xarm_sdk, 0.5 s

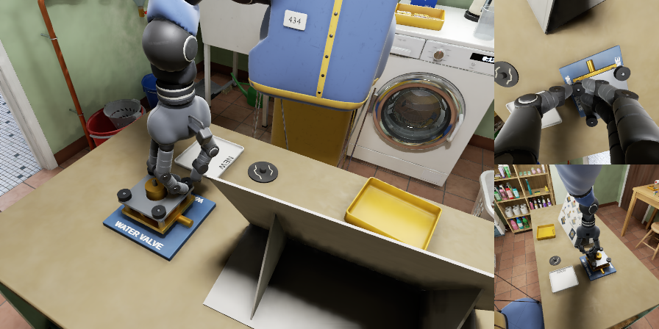R 685 -109 97, 0 1 -100, 84 -54 0, 15, tips 0 -19 177, 15 19 178, -15 19 178. Camera 1090 161 552, -71 -25 -66, -36 93 3
arm.set_servo_cartesian([684.6, -109.4, 97.4, -179.9, -0.3, 57.7])
arm.set_gripper_position(84)
arm.move_thumb(0.0, -18.8, 177.1)
arm.move_index(15.2, 18.6, 178.4)
arm.move_middle(-15.2, 18.8, 178.3)

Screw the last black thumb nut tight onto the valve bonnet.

arm.set_servo_cartesian([686.9, -108.6, 94.5, -180.0, 0.0, 6.9])
arm.set_gripper_position(0)
arm.move_thumb(0.0, -6.8, 172.1)
arm.move_index(15.2, 9.6, 175.4)
arm.move_middle(-15.2, 8.1, 175.2)
